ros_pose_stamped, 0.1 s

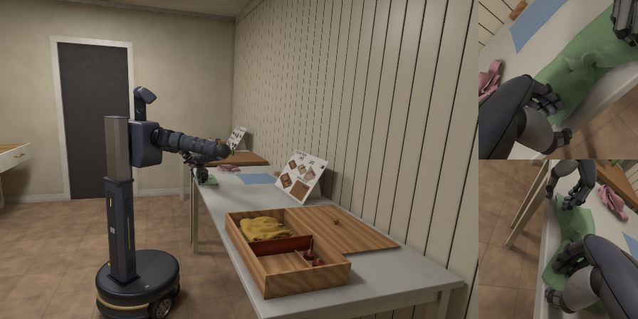R 402 -172 16, 1 0 -100, 85 53 1, 29, tips 15 25 124, 21 69 126, 4 69 125, -12 70 121, -28 72 109. L 520 -26 16, 0 -1 -100, -69 72 -1, 30, tips 15 -24 124, 21 -69 125, 4 -69 125, -13 -70 122, -27 -72 110. Base. Camera -1024 -1519 605, 80 57 -21, 58 -81 4
right_pose: {position: {x: 0.4020, y: -0.1722, z: 0.0161}, orientation: {x: 0.485, y: 0.875, z: 0.005, w: 0.004}}
right_gripper: {position: 0.0286}
right_thumb: {thumb_x: 0.0145, thumb_y: 0.0252, thumb_z: 0.1242}
right_index: {index_x: 0.0209, index_y: 0.0686, index_z: 0.1255}
right_middle: {middle_x: 0.0043, middle_y: 0.0691, middle_z: 0.1249}
right_ring: {ring_x: -0.0123, ring_y: 0.0695, ring_z: 0.1214}
right_little: {little_x: -0.0279, little_y: 0.0717, little_z: 0.1093}
left_pose: {position: {x: 0.5199, y: -0.0263, z: 0.0159}, orientation: {x: -0.373, y: 0.928, z: -0.004, w: 0.001}}
left_gripper: {position: 0.0300}
left_thumb: {thumb_x: 0.0150, thumb_y: -0.0242, thumb_z: 0.1241}
left_index: {index_x: 0.0209, index_y: -0.0692, index_z: 0.1253}
left_middle: {middle_x: 0.0040, middle_y: -0.0693, middle_z: 0.1249}
left_ring: {ring_x: -0.0130, ring_y: -0.0703, ring_z: 0.1217}
left_little: {little_x: -0.0272, little_y: -0.0723, little_z: 0.1095}
base: {forward: 0.0000, left: 0.0000, turn_left: 0.000}

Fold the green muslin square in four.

right_pose: {position: {x: 0.4017, y: -0.1723, z: 0.0145}, orientation: {x: 0.485, y: 0.875, z: 0.005, w: 0.004}}
right_gripper: {position: 0.0290}
right_thumb: {thumb_x: 0.0146, thumb_y: 0.0249, thumb_z: 0.1242}
right_index: {index_x: 0.0209, index_y: 0.0688, index_z: 0.1256}
right_middle: {middle_x: 0.0043, middle_y: 0.0692, middle_z: 0.1249}
right_ring: {ring_x: -0.0123, ring_y: 0.0698, ring_z: 0.1214}
right_little: {little_x: -0.0278, little_y: 0.0719, little_z: 0.1093}
left_pose: {position: {x: 0.5195, y: -0.0261, z: 0.0144}, orientation: {x: -0.374, y: 0.928, z: -0.004, w: 0.001}}
left_gripper: {position: 0.0302}
left_thumb: {thumb_x: 0.0149, thumb_y: -0.0241, thumb_z: 0.1242}
left_index: {index_x: 0.0209, index_y: -0.0698, index_z: 0.1256}
left_middle: {middle_x: 0.0039, middle_y: -0.0697, middle_z: 0.1250}
left_ring: {ring_x: -0.0130, ring_y: -0.0704, ring_z: 0.1216}
left_little: {little_x: -0.0271, little_y: -0.0725, little_z: 0.1095}
